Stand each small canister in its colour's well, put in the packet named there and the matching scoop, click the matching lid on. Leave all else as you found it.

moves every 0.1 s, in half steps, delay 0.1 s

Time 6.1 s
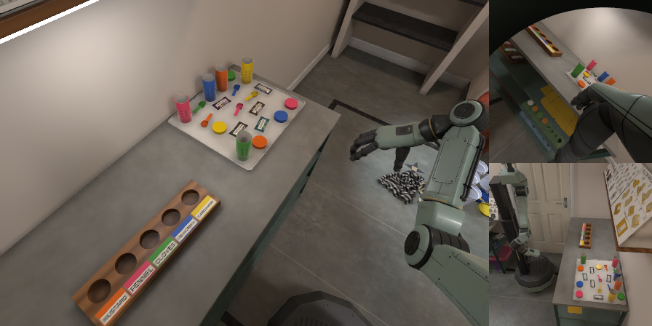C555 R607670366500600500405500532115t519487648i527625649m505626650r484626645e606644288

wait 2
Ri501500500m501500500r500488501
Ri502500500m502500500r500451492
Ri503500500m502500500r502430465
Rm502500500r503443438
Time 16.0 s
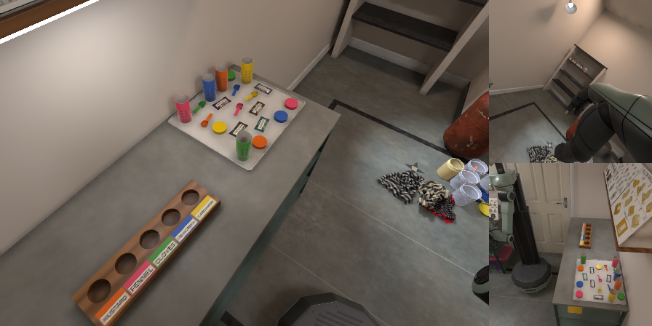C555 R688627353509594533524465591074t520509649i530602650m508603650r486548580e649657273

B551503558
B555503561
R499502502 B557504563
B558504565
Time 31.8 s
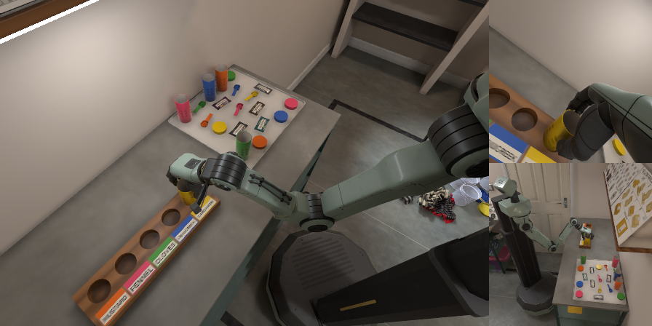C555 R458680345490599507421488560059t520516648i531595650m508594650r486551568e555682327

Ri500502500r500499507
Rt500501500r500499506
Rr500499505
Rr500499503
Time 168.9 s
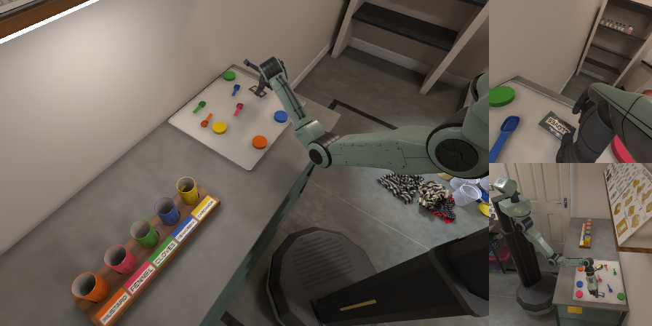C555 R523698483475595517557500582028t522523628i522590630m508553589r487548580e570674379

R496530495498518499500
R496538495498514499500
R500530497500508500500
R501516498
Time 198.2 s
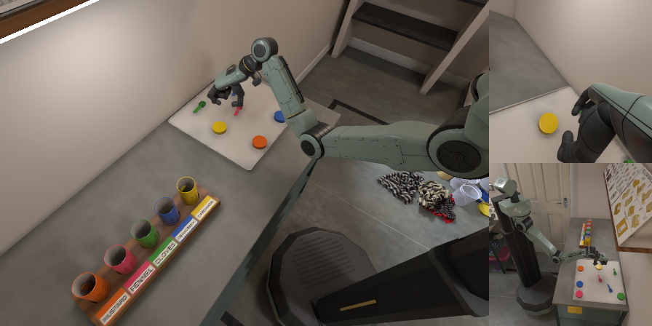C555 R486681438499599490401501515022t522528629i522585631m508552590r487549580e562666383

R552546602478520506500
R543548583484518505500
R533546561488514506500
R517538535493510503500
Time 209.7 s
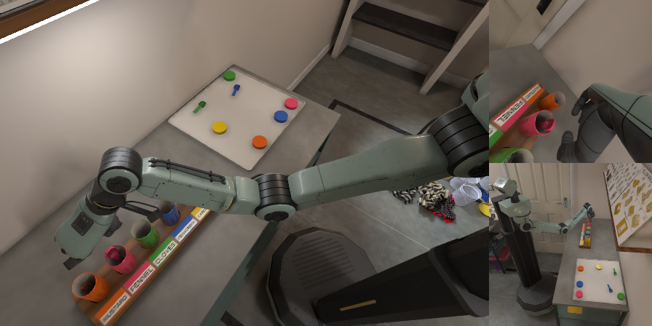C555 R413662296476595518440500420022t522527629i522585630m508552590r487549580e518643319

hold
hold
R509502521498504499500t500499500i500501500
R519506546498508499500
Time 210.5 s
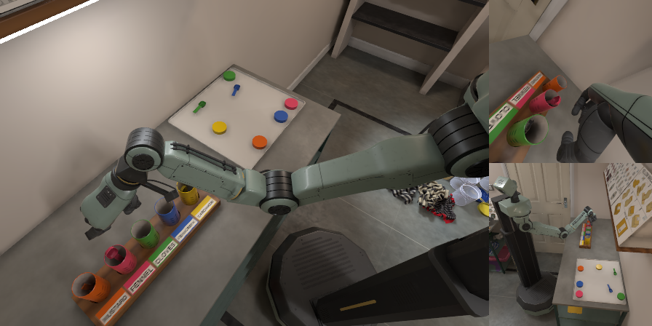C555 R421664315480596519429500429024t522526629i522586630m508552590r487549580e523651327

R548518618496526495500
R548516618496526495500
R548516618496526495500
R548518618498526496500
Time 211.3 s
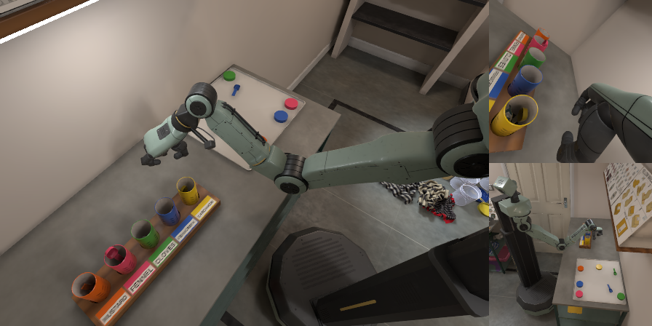C555 R443672367492598517407499462024t522526629i522586630m508552590r487549580e538665350

R548516618497526498500
R548518618495526496500
R548516618497526498500
R546516617497526498500
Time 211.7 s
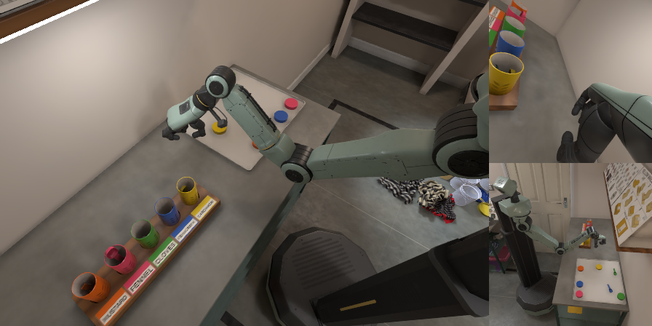C555 R453676394497599514402499482024t522526629i522586630m508552590r487549580e545668360

R547516616496526499500
R548516618496526499500
R548516618497526500500
R549516617497526500500
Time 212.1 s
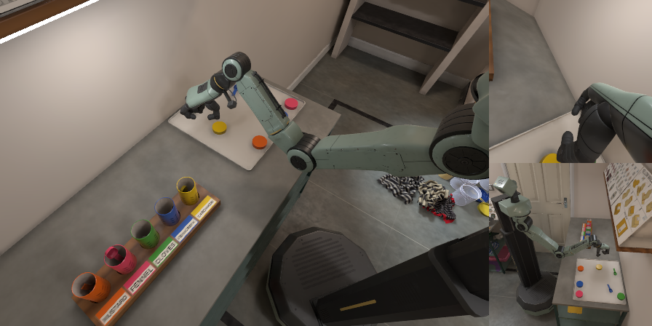C555 R464679420500599510400500502024t522526629i522586630m508552590r487549580e551667371

R547518616497526500500
R547518616496526502500
R549516617496526502500
R549518617497526500500
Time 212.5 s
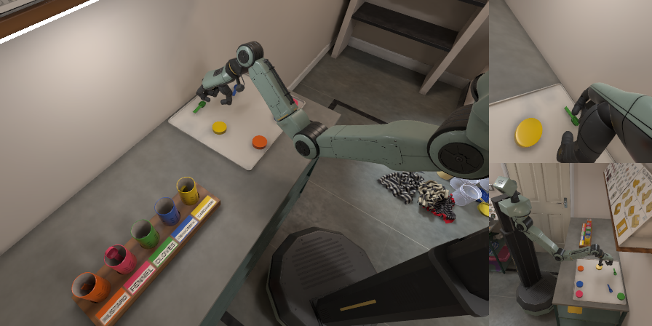C555 R475684446501600506402500522024t522526629i522586630m508552590r487549580e556664382

R546518617497526500500
R546518617498526503500
R549520617498526503500
R547522613498524503500
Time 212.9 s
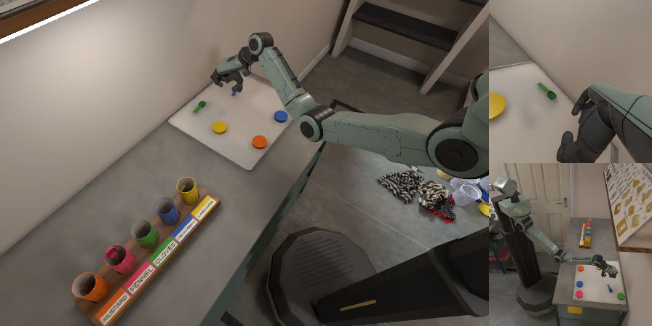C555 R486688472501600502409500540024t522526629i522586630m508552590r487549580e561656393

R538524594499520502500
R529526573500516503500
R517526545502512501500
R508522520
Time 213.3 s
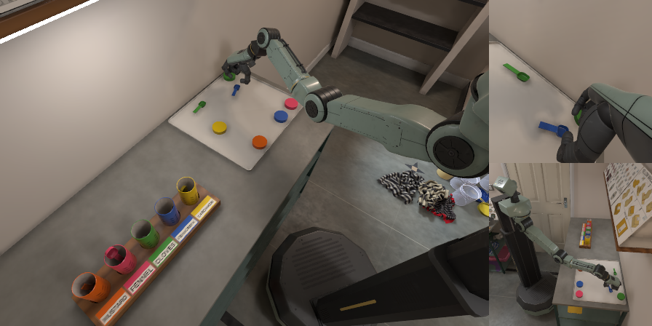C555 R494694491500600499415501553024t522526629i522586630m508552590r487549580e564645404

R501512506
hold
R498500499502500501500
hold
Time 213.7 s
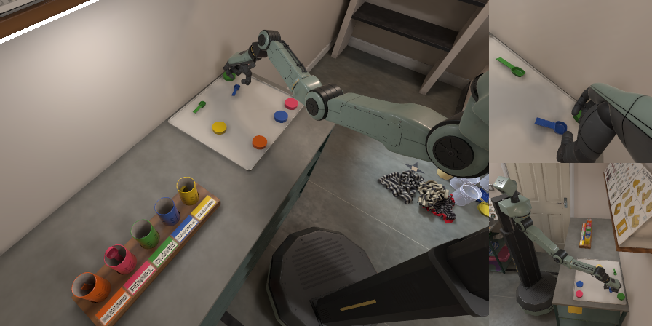C555 R495696492500600500416500554024t522526629i522586630m508552590r487549580e564644405

R498502499
R497512500
R497526500
R498538499500502500500
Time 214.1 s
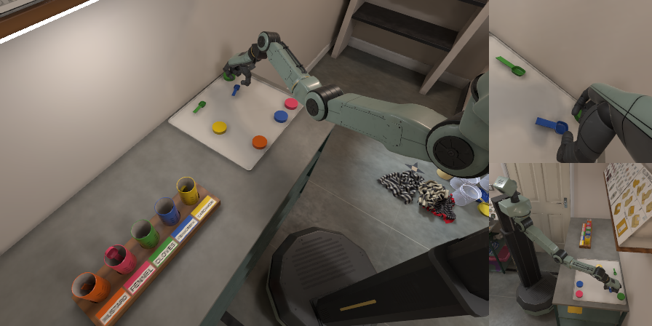C555 R494698492500600500416500554024t522526629i522586630m508552590r487549580e564644405

R500544497
R500534500
R500518500
R500506500
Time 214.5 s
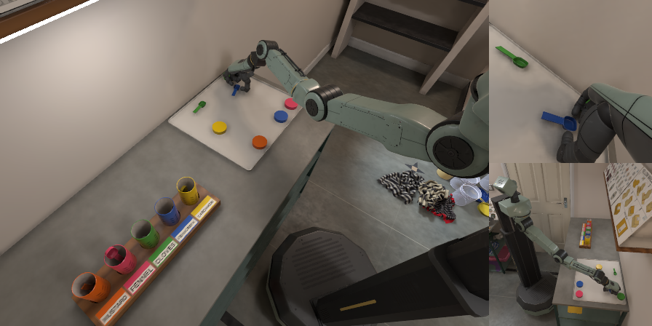C555 R494706492500600500416500555024t522526629i522586630m508552590r487549580e564644405

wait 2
Rt500502500i500498500
Rt500505500i501495500
hold
Ri501495500
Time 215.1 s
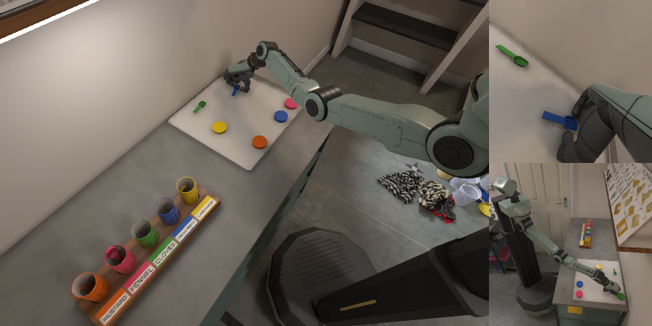C555 R494706492500600500416500555021t522528629i523584630m508552590r487549580e564645405

Rt500502500i500495500
Rt500502500i500495500
Rt500502500i500495500
Rt500499500i500499500
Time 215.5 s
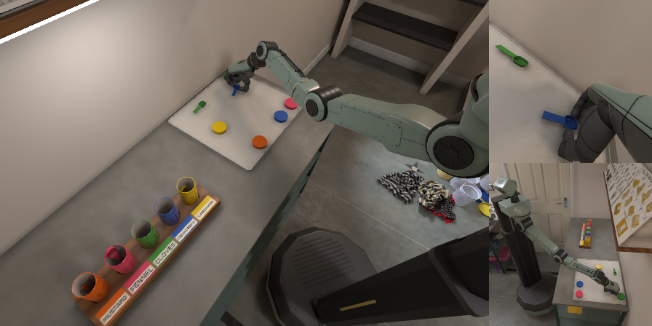C555 R494706492500600500416500555014t522532629i523577631m508552590r487549580e564645405

Rt500501499i500498499m500500498r500500498
Rt500502499m500499496r500500496
R500498500t500504499i500497499
R500480500501498498500m500500496r500500496
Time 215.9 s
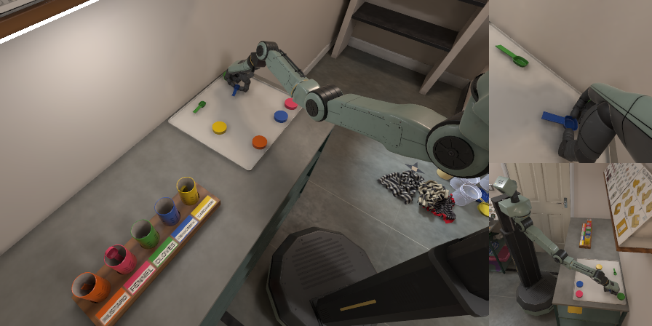C555 R494706492500600500416500555012t522533628i523576630m508552588r487549578e564645405

R499458494504498498500m500500496r500500497
R495440484507492497500i501496499m500500496r500500497
R489432470509486494500m500501497r500501497
R486432455513484492500
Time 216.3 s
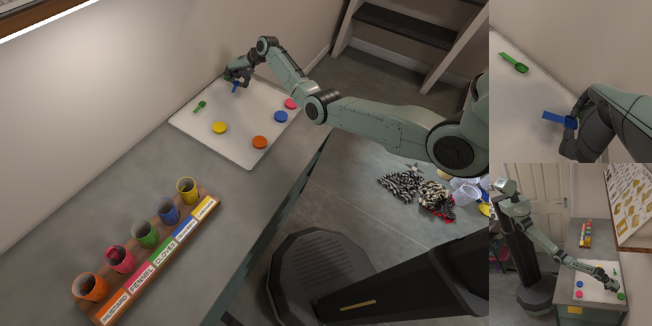C555 R493698491501600503415499552011t522534629i523576631m508552582r487549574e564647403

R480440439516482492500
R476448431517478490500
R473450421518476488500
R471452410520476490500
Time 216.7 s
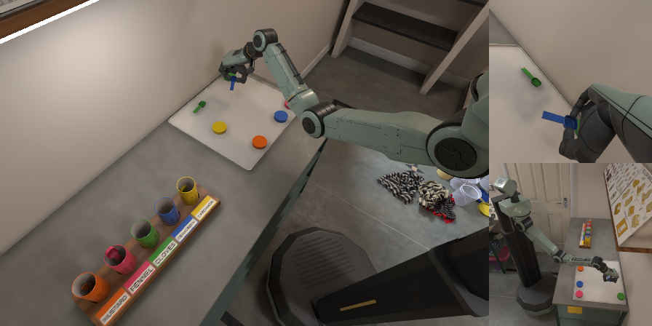C555 R490684479505599516408498540011t522534629i524576631m508553581r487550571e562656395

R468454398521474491500
R465456388523472492500
R464458383525472493500
R465462381526470494500
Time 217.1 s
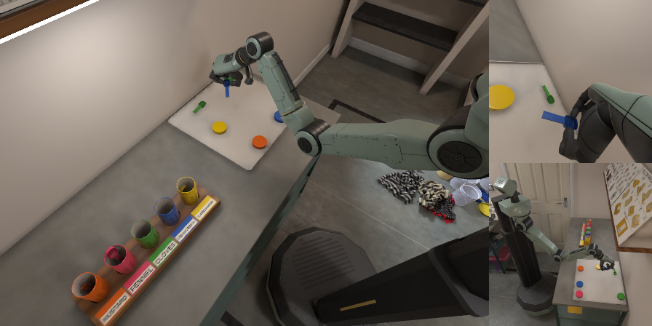C555 R483673458506594535402498521011t522534629i524576631m508553581r487550571e558665382

R465466381526470494500
R463468380527470497500
R465468378527470500500
R466470379526472502500
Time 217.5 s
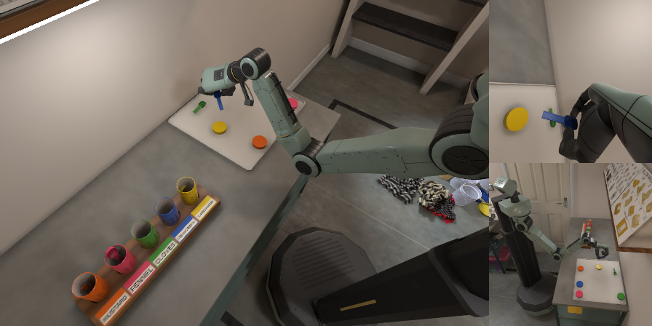C555 R475665433498584555400499498011t522534629i524576631m508553581r487550571e556673367

R466472379526472502500
R466474379526470504500
R465474381525470506500
R467476382527470507500
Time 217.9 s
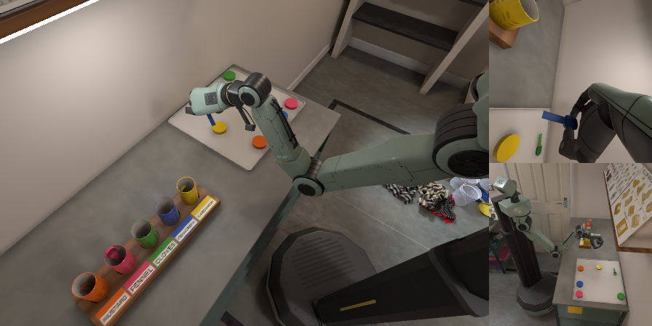C555 R467658406482570569403499476011t522534629i524576631m508553581r487550571e556679353

R467478382526470509500
R467480382523470512500
R467480382522470514500
R468484383524470515500
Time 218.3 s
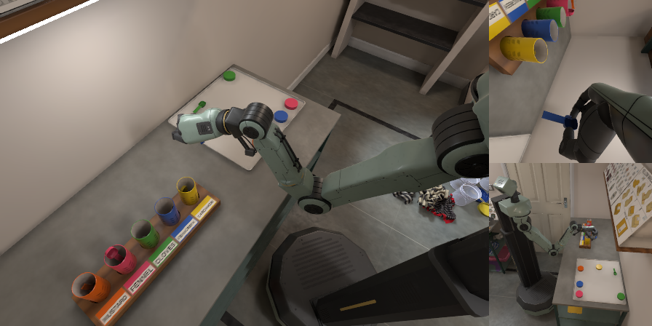C555 R458652380462554575411500455011t522534629i524576631m508553581r487550571e559683340

R468488383524470515500
R467492385522470518500
R467500385520470520500
R468510388519472518500
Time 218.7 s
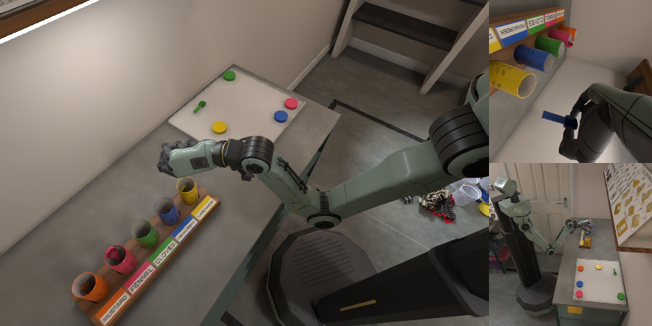C555 R450648354440535572423500436011t523534629i524576631m508553581r487550571e564687330

R473518401517474517500
R478526425514478515500
R485528452507484510500
R492530477503490507500
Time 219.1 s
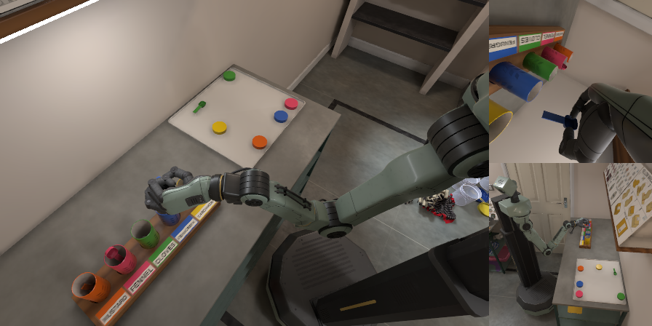C555 R443650332424517563436501423011t523534629i524576631m508553581r487550571e571690325

R497524493
R500512500502498501500
hold
hold
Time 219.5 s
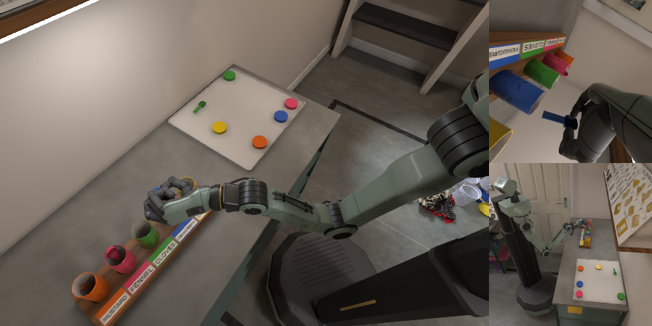C555 R442655329421513560440500420011t523534629i524576631m508553581r487550571e575691324

hold
R494504498495498504500
R487508498491498506500
R481516496488500506500
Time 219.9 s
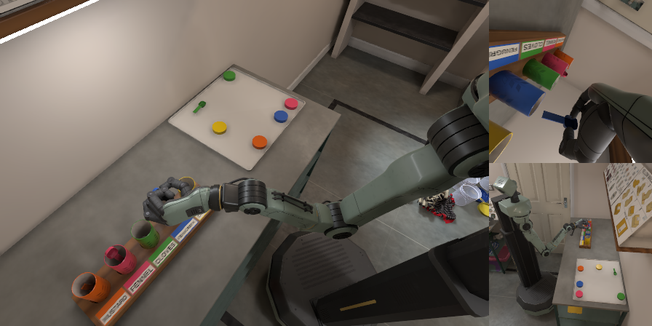C555 R441656328420514559440497420011t523534629i524576631m508553581r487550571e575691325

R479524495487500508500
R487536498493500507500
R496544499498500503500
R503548500
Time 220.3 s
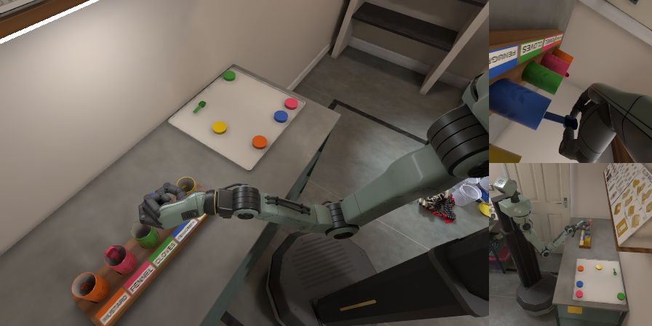C555 R437662328420514558440489420011t523534629i524576631m508553581r487550571e577692325

R504544501
R504536501
R504524501
hold
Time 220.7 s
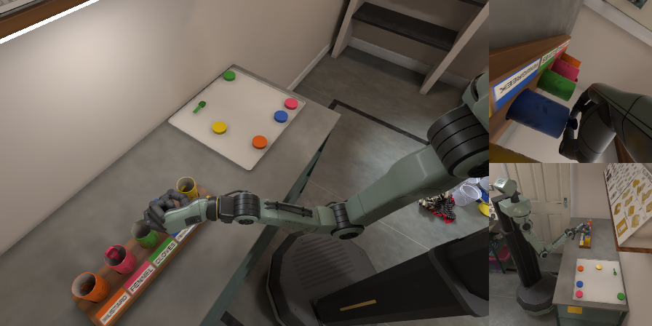C555 R438671328420514558441489420011t523534629i524576631m508553581r487550571e581693325

R502502501t501501500i500496498m500500499
hold
hold
Rt500501499i501497499
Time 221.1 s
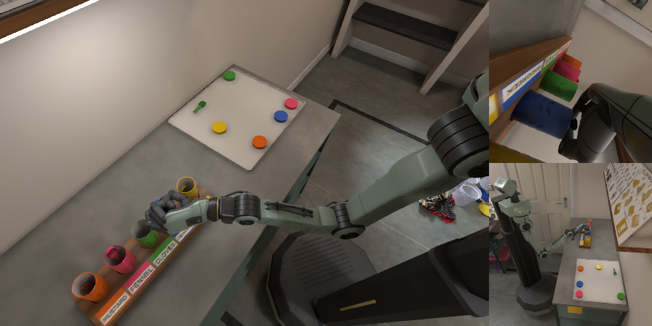C555 R438672328420514558441489420012t523534629i523576630m508553580r487550571e582693325

Ri500499500
Rt499500500i500501500
Rt500499500
Rt500498500i500501500
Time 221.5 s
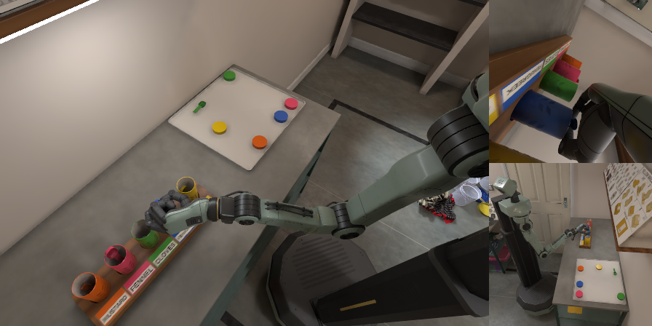C555 R438672328420514558441489420012t523534629i523577631m508553580r487550571e582693325

Ri500501500
Rt500496500i500503500
Rt500494500i499507500m500500503r500499502
Rt499493500i499508499m500500506r500499505
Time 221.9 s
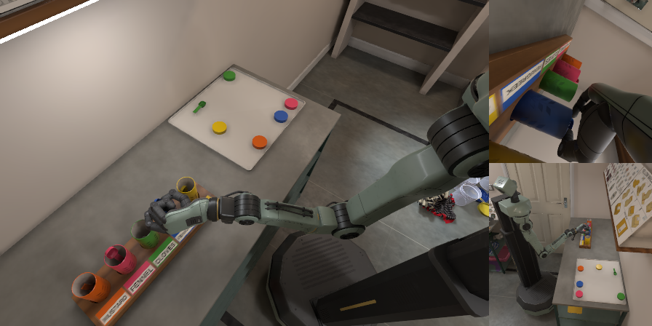C555 R438672328420514558441489420017t523530629i523580631m508553580r487550571e582693325

Rt499497499m500500507r500499506
Rm500500506r500500505
Ri500501500r500500503
Rr500500502
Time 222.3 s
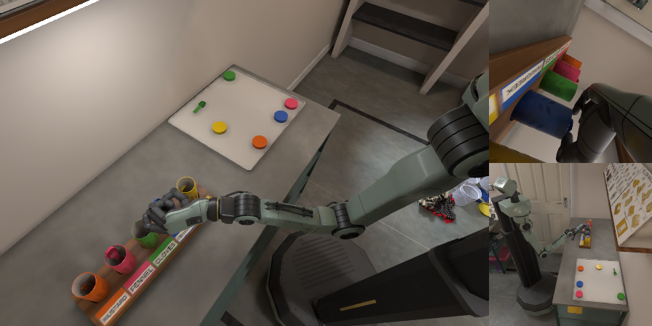C555 R438672328420514558441489420025t522525628i522587630m508553588r487549578e582693325

Rm500500501
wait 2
R500488503
R501472508500502497500t500503500i500498500m500500498r500500499
R505458534493510490500t500501500i500499500m499500500r500500501
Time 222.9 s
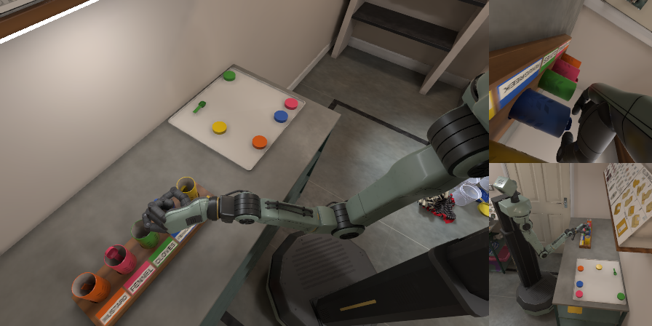C555 R438670328420514558440489420025t522526628i522587630m508553589r487549579e582693325

R508452560486516482500t500501500r499500500
R512458590479524475500t500502500i500498500m500500498r500500498
R513470608472530470500t499500500i500499500m500500501r500499500
R514484617468532469500t500502500i500497500m501500499r500500499
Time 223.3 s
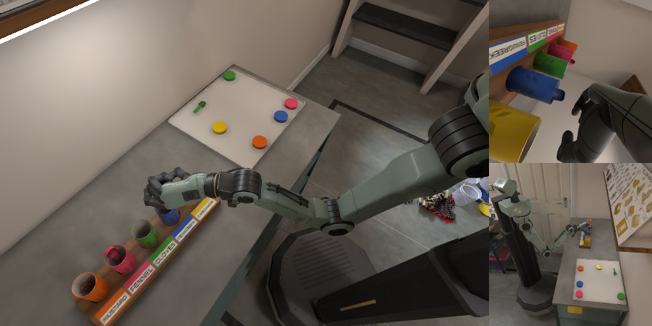C555 R441662344432533566428490431022t522528628i522585630m508553588r486549578e573691327

R515494619467534471500t500499500i500501500m500500502r500500501
R515502622466534473500
R514508621464534474500t500499500r500500501
R514510621462534477500
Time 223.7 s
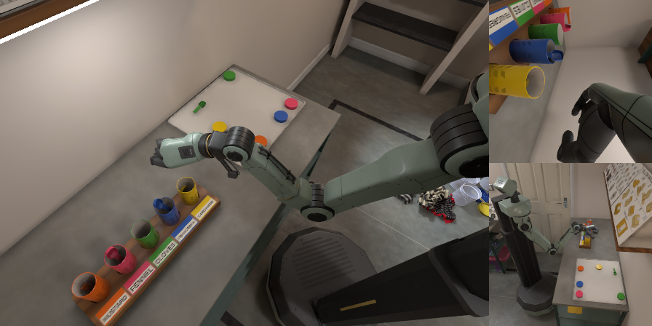C555 R446662371459563566412491454022t522527628i523585630m508552590r487548579e559684336

R515514622460534481500
R517516623459534485500
R518518622459532488500
R518522622458532490500
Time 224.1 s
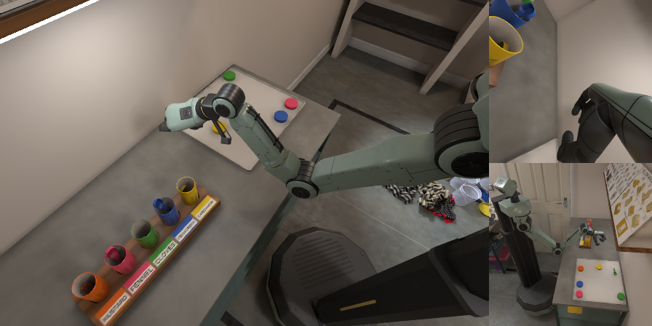C555 R450667397485585550402494480022t522527628i522585630m508553590r486548580e549675351

R518524622459534492500
R518528622458534497500
R518532622457534501500
R519534617460534503500
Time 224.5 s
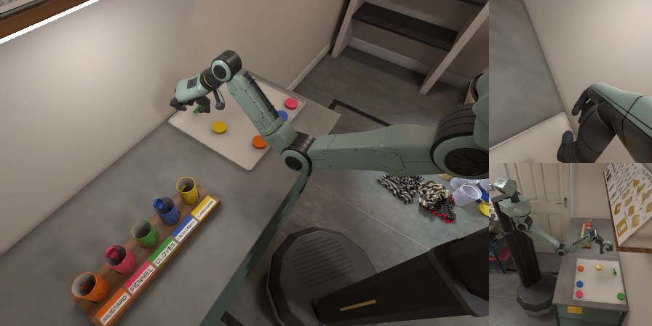C555 R455674423499598521400497508023t522527628i522585630m508553590r486548580e546664369

R519538610464532506500
R519544597466530510500
R517546586467528511500
R514550579472526512500
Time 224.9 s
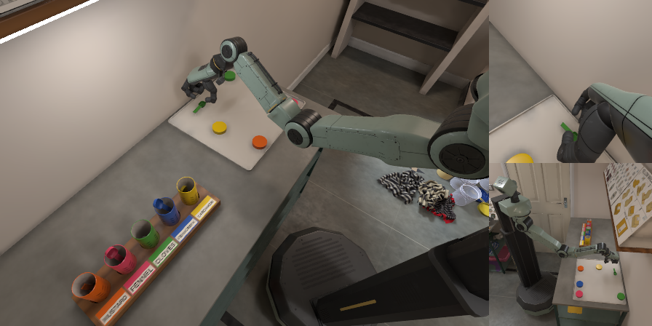C555 R459683445497600492405500532023t522527628i522585630m508553590r486548580e548654385

R514554569476524512500
R511554553480520510500
R505544531488514506500
R500530510496508505500
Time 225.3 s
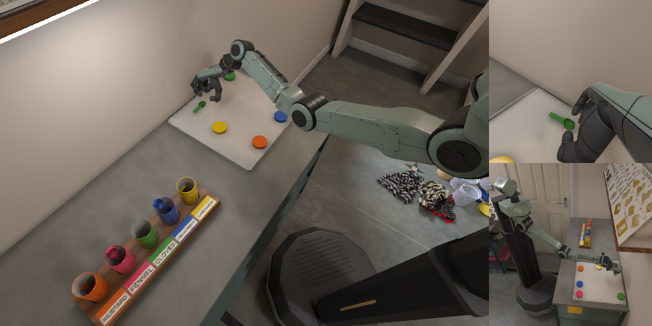C555 R462694458488596474412501547023t522527628i522585630m508553590r486548580e552646395

R497516500
hold
hold
R500500500
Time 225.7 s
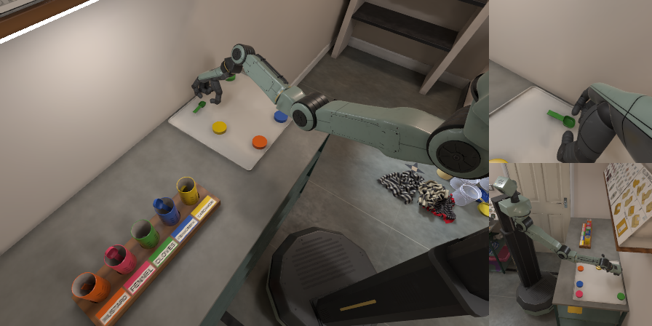C555 R462697459485595474413500549023t522527628i522585630m508553590r486548580e552646396

R500504500
R503514500
R503526500
R503534500500498500500
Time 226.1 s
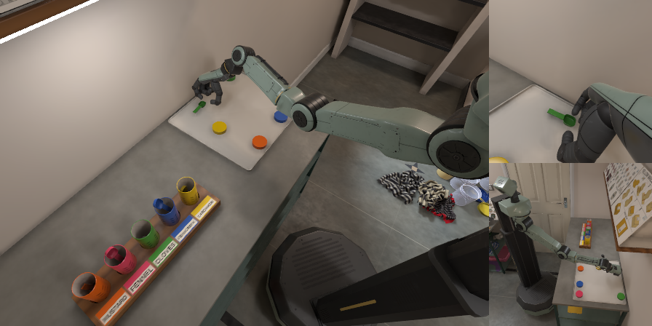C555 R462699459485596474413500549023t522527628i522585630m508553590r486548580e553646396

R503534500
R503524500
R504514495
R504506488
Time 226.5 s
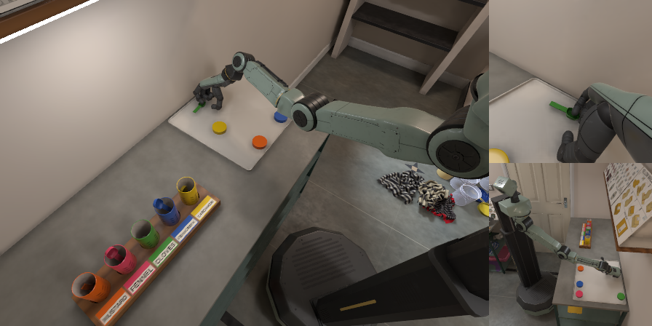C555 R462705458486595474412500548023t522527628i523585630m508553590r486548580e553646396

R505504479
R507502473i500499501
R508502471
R508502471
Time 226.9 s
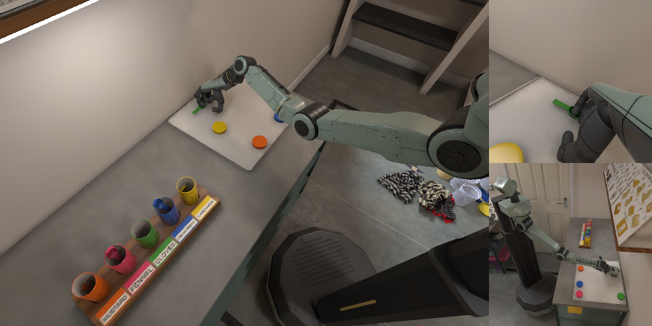C555 R464705454485596475413499548022t522527628i522585630m508553590r486548580e555653392

R506500477
R502490487
R494480498
R482472512
